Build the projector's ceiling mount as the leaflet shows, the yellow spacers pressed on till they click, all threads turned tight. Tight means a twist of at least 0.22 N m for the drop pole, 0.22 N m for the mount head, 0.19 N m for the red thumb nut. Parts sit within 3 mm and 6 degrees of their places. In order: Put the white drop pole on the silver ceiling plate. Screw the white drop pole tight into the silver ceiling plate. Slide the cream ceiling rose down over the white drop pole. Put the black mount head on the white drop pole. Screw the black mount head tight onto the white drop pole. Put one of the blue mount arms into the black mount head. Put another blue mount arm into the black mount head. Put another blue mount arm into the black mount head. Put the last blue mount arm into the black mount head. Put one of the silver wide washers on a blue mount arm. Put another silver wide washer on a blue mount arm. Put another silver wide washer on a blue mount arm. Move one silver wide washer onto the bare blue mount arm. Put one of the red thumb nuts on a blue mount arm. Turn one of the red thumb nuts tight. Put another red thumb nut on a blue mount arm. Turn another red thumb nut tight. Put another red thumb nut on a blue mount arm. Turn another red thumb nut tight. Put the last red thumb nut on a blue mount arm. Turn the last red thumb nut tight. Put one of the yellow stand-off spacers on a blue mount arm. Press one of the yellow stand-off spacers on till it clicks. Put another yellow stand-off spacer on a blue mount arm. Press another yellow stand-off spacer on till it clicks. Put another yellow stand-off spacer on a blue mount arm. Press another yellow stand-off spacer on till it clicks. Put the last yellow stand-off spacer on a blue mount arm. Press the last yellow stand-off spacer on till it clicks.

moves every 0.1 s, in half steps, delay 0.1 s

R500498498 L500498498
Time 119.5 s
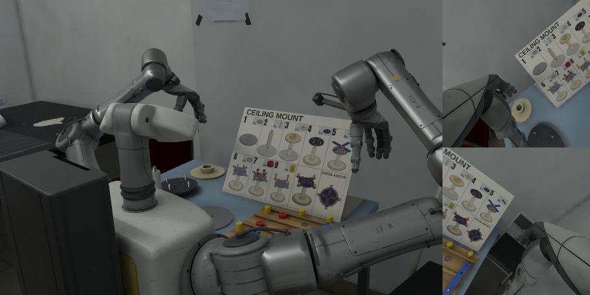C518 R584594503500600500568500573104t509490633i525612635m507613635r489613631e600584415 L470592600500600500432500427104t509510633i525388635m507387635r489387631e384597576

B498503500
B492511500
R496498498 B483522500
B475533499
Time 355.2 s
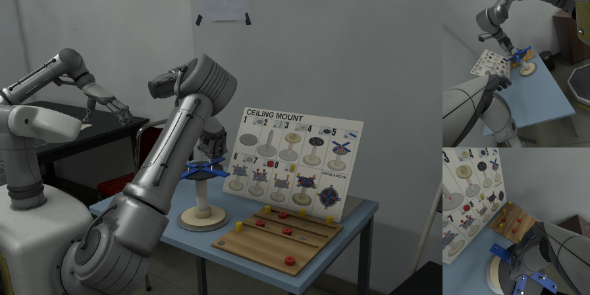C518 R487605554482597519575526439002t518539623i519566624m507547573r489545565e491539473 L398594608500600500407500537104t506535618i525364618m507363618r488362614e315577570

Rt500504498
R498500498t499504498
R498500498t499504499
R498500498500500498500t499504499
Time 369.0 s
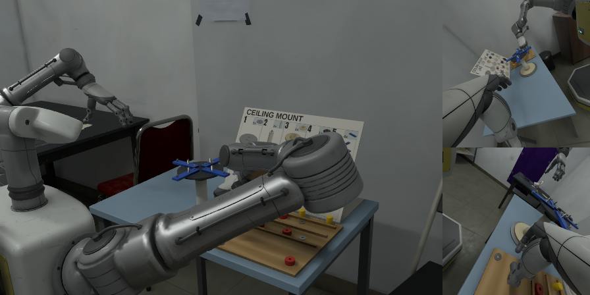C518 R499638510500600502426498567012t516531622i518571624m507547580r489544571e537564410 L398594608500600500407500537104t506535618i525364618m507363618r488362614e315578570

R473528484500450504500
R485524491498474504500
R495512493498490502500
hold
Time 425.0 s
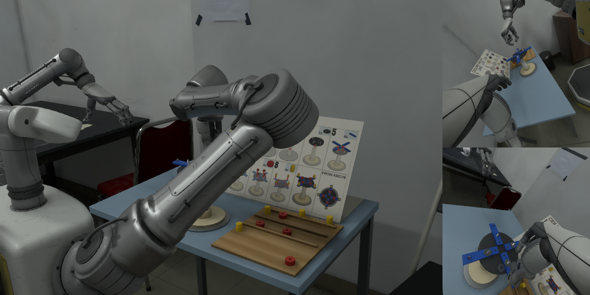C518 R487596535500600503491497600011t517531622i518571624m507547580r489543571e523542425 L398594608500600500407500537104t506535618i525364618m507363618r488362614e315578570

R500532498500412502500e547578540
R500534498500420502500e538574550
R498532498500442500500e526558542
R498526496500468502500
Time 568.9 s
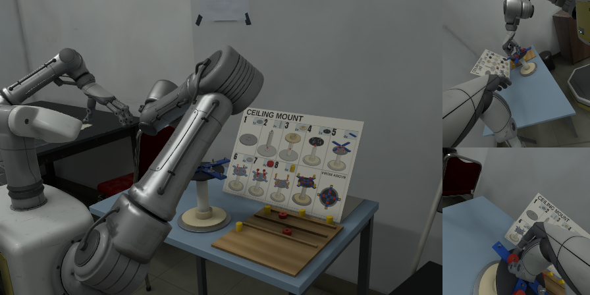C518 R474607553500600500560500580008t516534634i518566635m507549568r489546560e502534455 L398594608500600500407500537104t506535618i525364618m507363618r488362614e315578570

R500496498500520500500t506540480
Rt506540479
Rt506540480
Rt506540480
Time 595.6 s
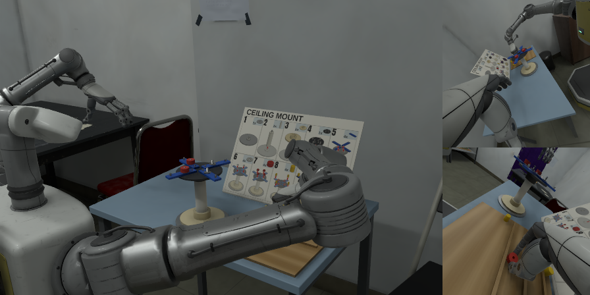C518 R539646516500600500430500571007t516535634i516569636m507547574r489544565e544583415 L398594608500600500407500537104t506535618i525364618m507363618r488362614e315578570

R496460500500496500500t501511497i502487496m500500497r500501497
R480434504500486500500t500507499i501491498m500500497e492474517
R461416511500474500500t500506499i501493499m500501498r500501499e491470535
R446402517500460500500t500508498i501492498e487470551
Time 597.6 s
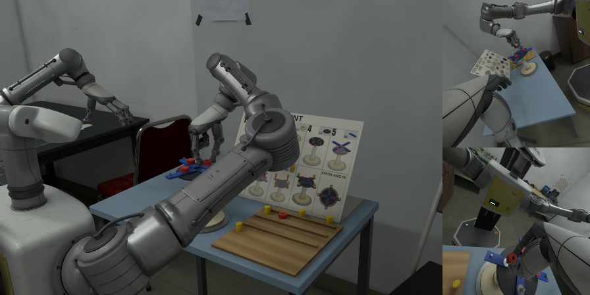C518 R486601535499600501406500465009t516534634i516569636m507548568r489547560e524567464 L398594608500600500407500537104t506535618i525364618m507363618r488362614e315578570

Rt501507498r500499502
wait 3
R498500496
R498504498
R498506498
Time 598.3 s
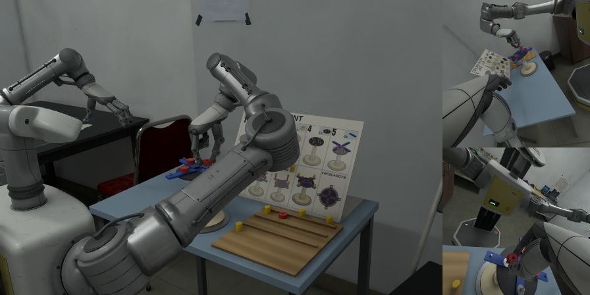C518 R486601535499600501406499465009t516534634i516569636m507548570r489545562e524567464 L398594608500600500407500537104t506535618i525364618m507363618r488362614e315578570

R498506498
R498506496
R498508496
R498508496
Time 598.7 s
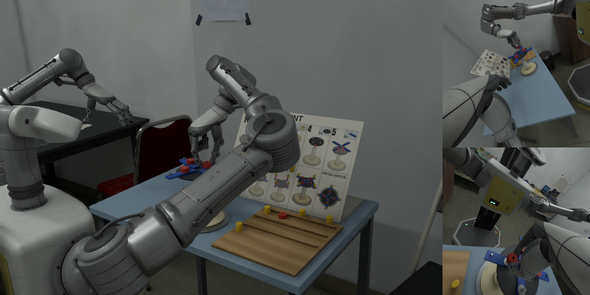C518 R486602535499600501406499465009t516534634i516569636m507548570r489545562e525568464 L398594608500600500407500537104t506535618i525364618m507363618r488362614e315578570

R500510496
R500510498t500508498i501492498
R500512498t501509498i502491498r500500499
R500498496t501510497i502489497m500500499r500501499
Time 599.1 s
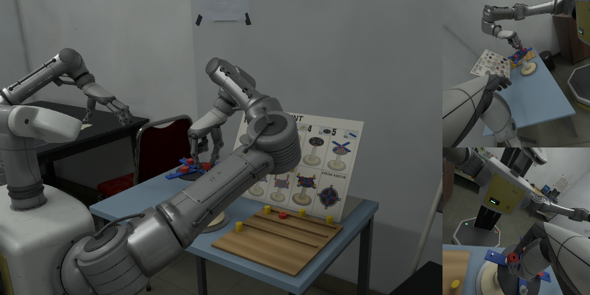C518 R486604535499600501406500465008t516534634i516569636m507548570r489545562e525569464 L398594608500600500407500537104t506535618i525364618m507363618r488362614e315578570

Rt501511497i502488497r500501498
Rt501511497m500500498
Rt501511497
hold
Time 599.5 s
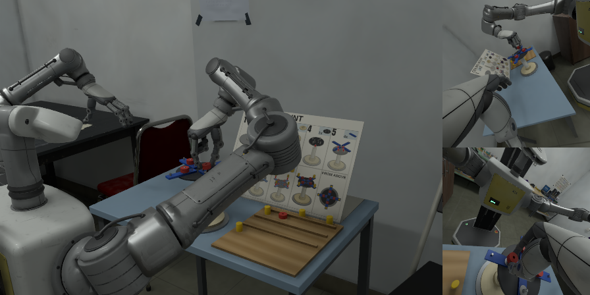C518 R486604535499600501406499465008t516534634i517569636m507548569r489546561e525569464 L398594608500600500407500537104t506535618i525364618m507363618r488362614e315578570

hold
R500494498t501507499i501493499
R500488498m499500501r500500501
R500484496m499500502
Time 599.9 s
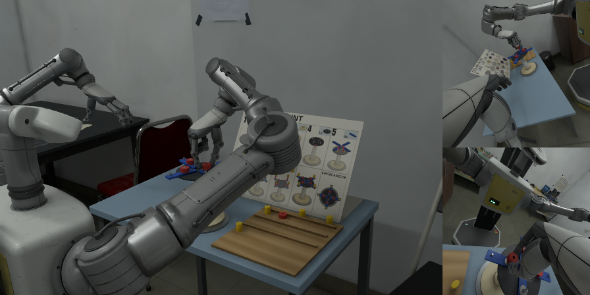C518 R486603535499600501406499465008t516534634i517569636m507548568r489546560e525569464 L398594608500600500407500537104t506535618i525364618m507363618r488362614e315578570

R500486496i500493498m500500502
R500490496
Rm500500501r500499501
hold
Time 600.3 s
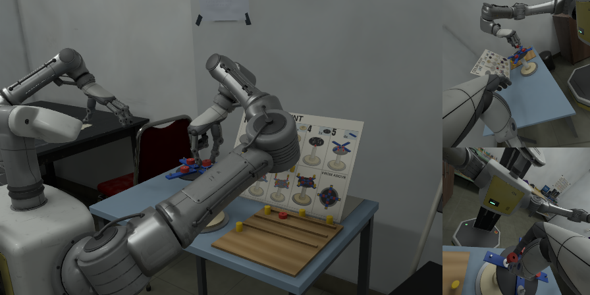C518 R486601535499600501406499465009t516534634i516570636m507548569r489546561e524568464 L398594608500600500407500537104t506535618i525364618m507363618r488362614e315578570

hold
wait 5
R502500498501500512500
R504500498502500520500
R506502499503500516500t501508498i501492498
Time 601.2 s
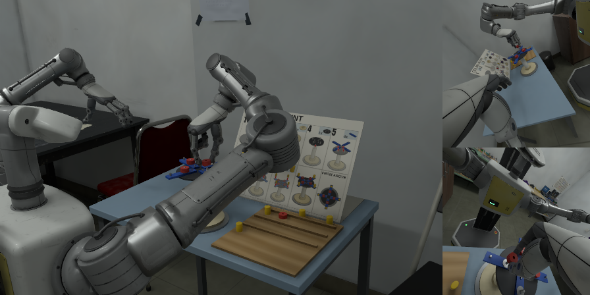C518 R486601535496600501406497465008t516534634i516570636m507548570r489545562e525568464 L398594608500600500407500537104t506535618i525364618m507363618r488362614e315578570

Ri501493498
R498498496
hold
hold
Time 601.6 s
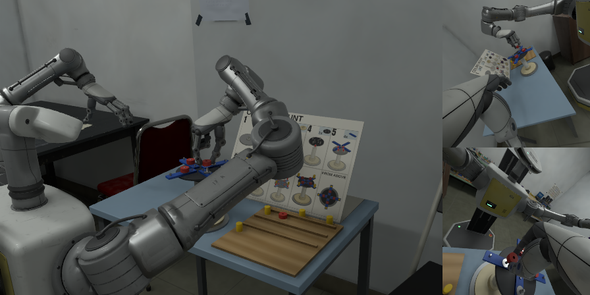C518 R486601535489599502407491465008t516534634i516570636m507548570r489545562e526571464 L398594608500600500407500537104t506535618i525364618m507363618r488362614e315578570

hold
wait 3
R500500498
R500504498
R500506496
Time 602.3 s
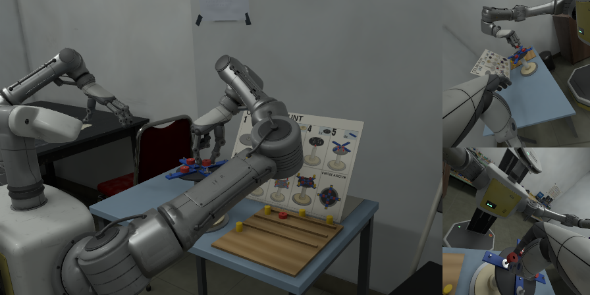C518 R486601535489599502407491465008t516534634i516570636m507548570r489545562e526571464 L398594608500600500407500537104t506535618i525364618m507363618r488362614e315578570

R500506496
R500506496
R500508496
R500508498e500504502
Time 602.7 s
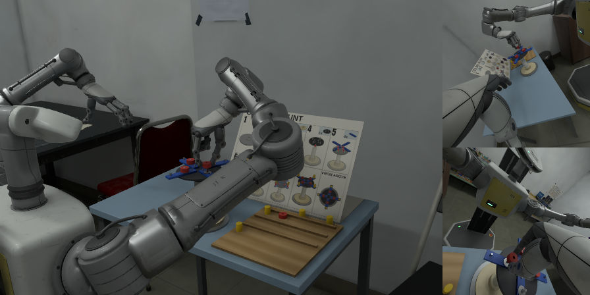C518 R486603535489599502407491465008t516534634i516570636m507548570r489545562e527572464 L398594608500600500407500537104t506535618i525364618m507363618r488362614e315578570

R500508498e498500504
R498510496i501492498
R498510496i501493499
R500506496t501508498
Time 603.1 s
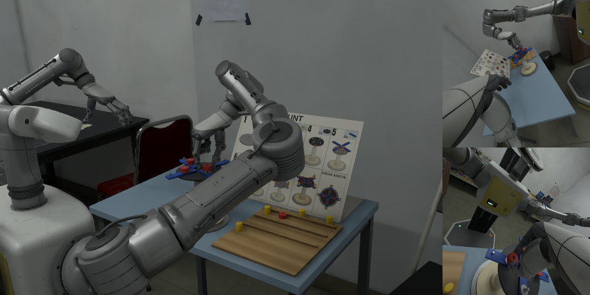C518 R486605535489599502407491465008t516534634i516569636m507548570r489545562e527572463 L398594608500600500407500537104t506535618i525364618m507363618r488362614e315578570

hold
R498500496t501510497i501492498
Rt501511496i501490497m500500499r500501499
Rt502513496i502489497
Rt502514496i502488497m500501498
Rt502516495i502487496r500500499
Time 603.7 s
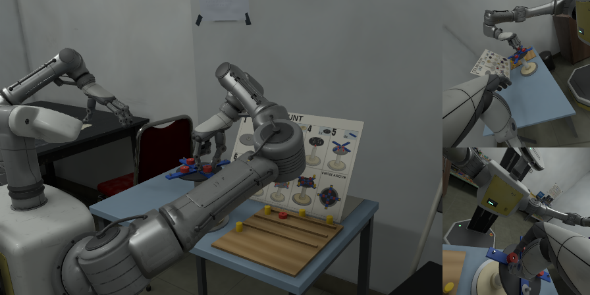C518 R486606535489599502407491465008t516534634i516568636m507549568r489546561e528573463 L398594608500600500407500537104t506535618i525364618m507363618r488362614e315578570

Rt502516495
Rt502516495
R500500496502516500500t502517495i502486496
R500500496502546500500t502517495
R503500494500580500500t502517495e541500421
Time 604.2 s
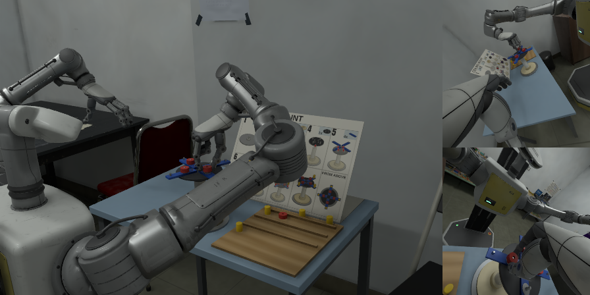C518 R486606535490599503404491472008t516534634i516568635m507549568r489546560e528573462 L398594608500600499407500537104t506535618i525364618m507363618r488362614e315578570

R503500492500604502500
R501500490502618502500t502516495
R499500490502622500500t502516495e505426376
R499498492502616502500t502516495e479408394
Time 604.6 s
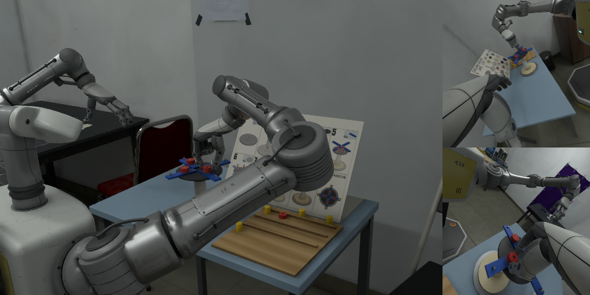C518 R487606535495599509411492545007t516535634i516568636m507549568r489546560e535569442 L398594608500600499407500537104t506535618i525364618m507363618r488362614e315578570

R497498492504602502500e463406422
R497500492504592500500e451410445
R495500492502586500500t502516495e446418469
R493498493502584500500t502517495e451436492
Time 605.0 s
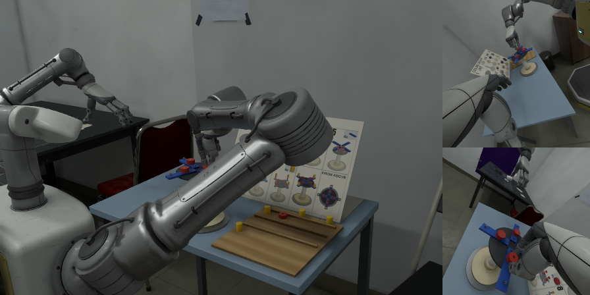C518 R487606535502599510462491592007t516535634i516568636m507549568r489546560e529549425 L398594608500600499407500537104t506535618i525364618m507363618r488362614e315578570

R493498493502584500500t502516495e459450512
R492500495502596500500t502516495e450452538
R492500497502612500500t502516495i503485495e430442566
R492498497500620498500t502516495e404434588
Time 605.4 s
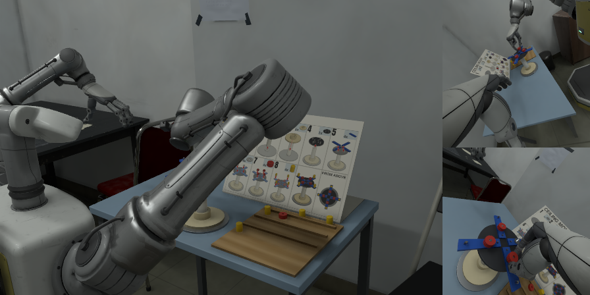C518 R487606534507600507526492596007t516536634i516569636m507549568r489546560e519538426 L398594608500600500407500537104t506535618i525364618m507363618r488362614e315578570

R492498499500622498500t502516495e385436600
R492498501500622498500t502516495e372448607
R494498501500622498500t502515495e374468609
R496498502498622498500
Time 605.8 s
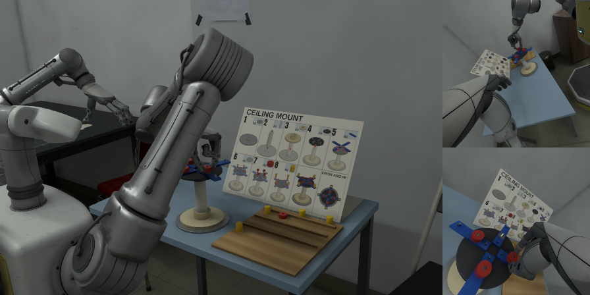C518 R486606533509600500590492543007t516536634i517569636m507549568r489546560e498525444 L398594608500600500407500537104t506535618i525364618m507363618r488362614e315578570

R496498504496622498500e388506607
R498498504498622498500e399522604
R498498504498622498500
R500498502498610498500
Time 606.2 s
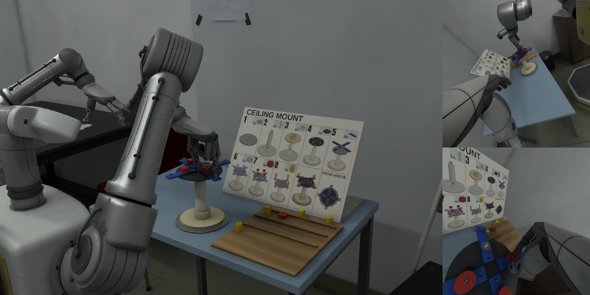C518 R485606534505600492591492459007t516535634i517569635m507549568r489546560e476525464 L398594608500600500407500537104t506535618i525364618m507363618r488362614e315578570

R500498502498590500500t502514496i501487497
R500496500500556500500t500506499i500495499
R502496498500524500500t500499500i501500500
R502494498i501500500
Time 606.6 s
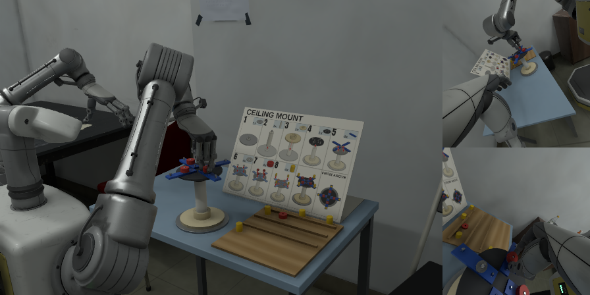C518 R485606534500599490557492418008t516535634i516570636m507549568r489546560e471532476 L398594608500600500407500537104t506535618i525364618m507363618r488362614e315578570

R500494498t500499500
R500494498500478498500i500500499
R498492496500448498500t500498499i500502499e496476476
R499492492500418498500t499495499i500504499m500499502r500499502e506462452
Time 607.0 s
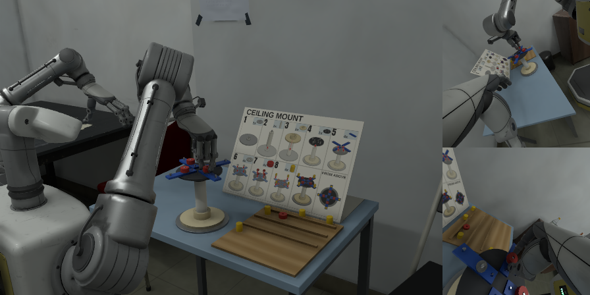C518 R485605535501599490565491424011t516533634i517572636m507549568r489546560e471532476 L398594608500600500407500537104t506535618i525364618m507363618r488362614e315578570

R499496492500398496500t499495500i499504500m500499506r500499505e524460436
R501498492500388496500t499496501i499501500m500500506r500497507e545464424
R501498492498386498500m500500507r500498507e562472417
R501498494498386498500m500499506r500499505e580484413
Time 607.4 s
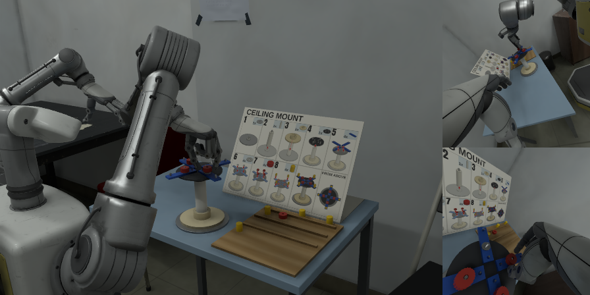C518 R486605534510599493598489485018t515528634i516575635m507548574r489544567e475524463 L398594608500600500407500537104t506535618i525364618m507363618r488362614e315578570

R501500494498384498500r500500503
R501500494498384500500m500500502e611516407
R503500492496386500500m500500502r500500501
R505500494496386500500
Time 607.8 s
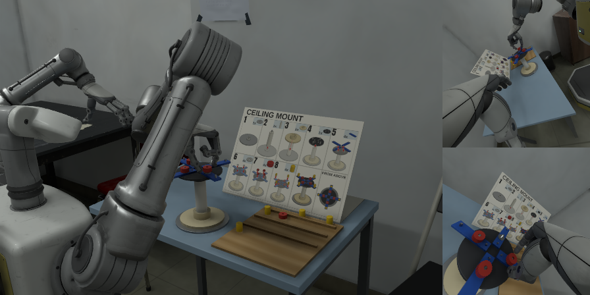C518 R486605534515599500578488562017t515527634i516575635m507547579r489543571e493523444 L398594608500600500407500537104t506535618i525364618m507363618r488362614e315578570

R504500496496386500500e610562415
R504498496496392502500
R504498496496400502500
R506498499496406502500
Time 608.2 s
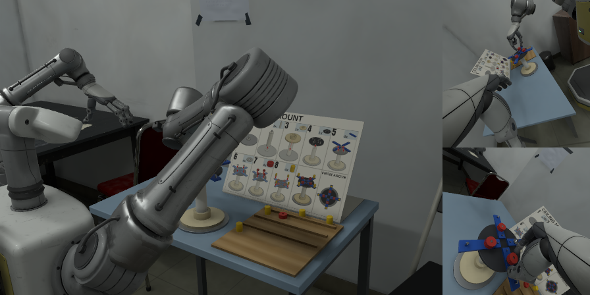C518 R486605533513599507511492599017t515527634i516575635m507547580r489543571e514533428 L398594608500600500407500537104t506535618i525364618m507363618r488362614e315578570

R504498500496410502500e561564493
R504498502496412502500e576598521
R504500502494406499500e586634552
R504500500492394501500
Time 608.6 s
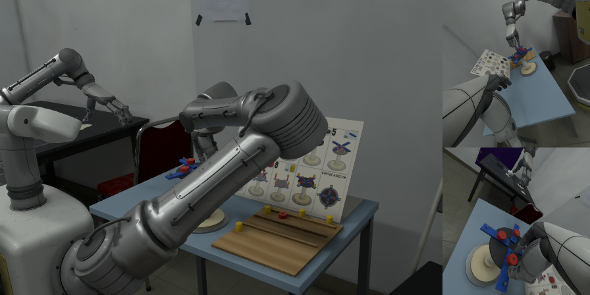C518 R486605534509599510449495586017t515527634i516575635m507547580r489543571e527546425 L398594608500600500407500537104t506535618i525364618m507363618r488362614e315578570

R502498498490386501500
R496496500488386501500
R496500500488386501500
R496504500486386501500t500502500e463548629
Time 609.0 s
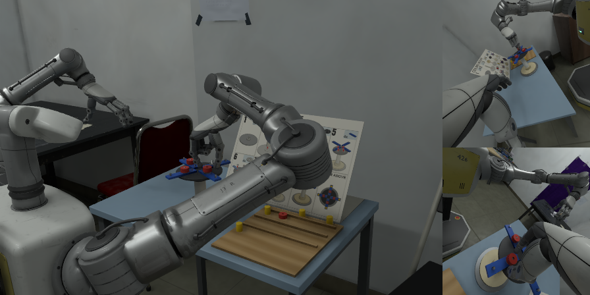C518 R487604535502600508403500524017t515527634i516575635m507547580r489543571e535568443 L398594608500600500407500537104t506535618i525364618m507363618r488362614e315578570

R498506500488398499500t501505500i500496500
R496504498488416499500t501505500
R496502496492448499500t501505500i500495500
R498500496496476500500t500500499i500495500
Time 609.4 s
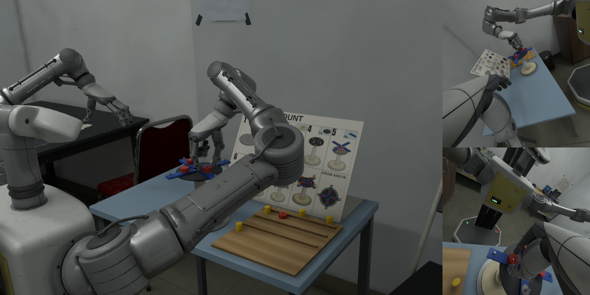C518 R486605535499600502409500459012t515531635i516571635m507547580r489543571e528575465 L398594608500600500407500537104t506535618i525364618m507363618r488362614e315577570

R500500496498494498500t500500499i500495500
Rt500503499i500499499
Rt501510498i501494498m500500499r500500499
Rt502516496i502488496m500500496r500500497
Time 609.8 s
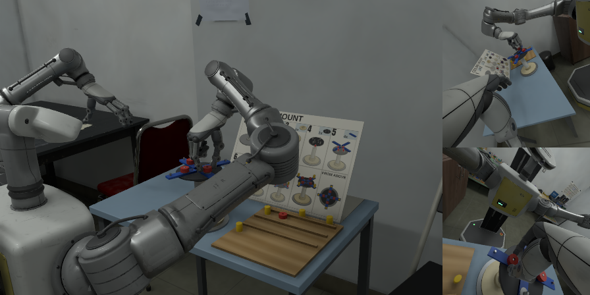C518 R486605535500600501411500454011t515531634i516569635m507547580r489543571e526576468 L398594608500600500407500537104t506535618i525364618m507363618r488362614e315577570

R500500496500502500500t501518496i502485496e498496500
R498500496500524500500t501516496m500500496r500500497e510494481
R498498496500552500500t501516496m500500497r500500497
R501500494500582500500t501517495m500500497r500500497e536486431
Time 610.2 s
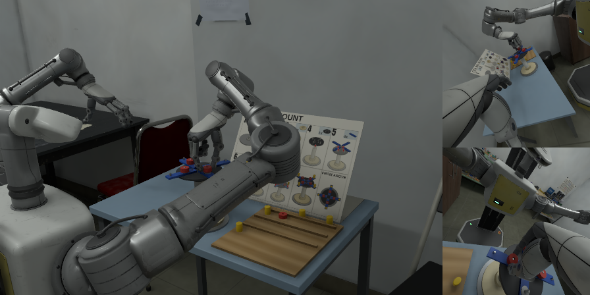C518 R486606535500600500406500465009t515532634i517567635m507547575r489543567e526575467 L398594608500600499407500537104t506535618i525364618m507363618r488362614e315578570

R501500494500602502500t501517495i502487496m500500497r500500497
R501498494502612502500t501517495m500500497r500501497e535462395
R500500496502614502500t501517495m500500497r500501497
R499500494502614500500t501517495m500500497r500501497e503436400
